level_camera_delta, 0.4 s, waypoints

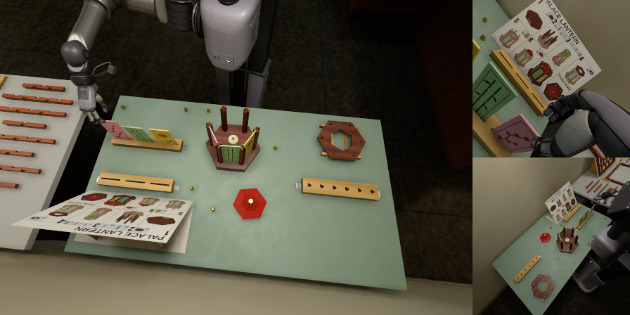R -470 666 416, 0 100 -5, -5 -5 -100, 32, tips 12 17 104, 20 62 105, 6 62 105, -8 34 55. Base. Camera 865, 1 93 36, 100 -1 0

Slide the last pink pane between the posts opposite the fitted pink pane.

R495510500500507500501t500499500i500500500m500500500r500500500 B500500500
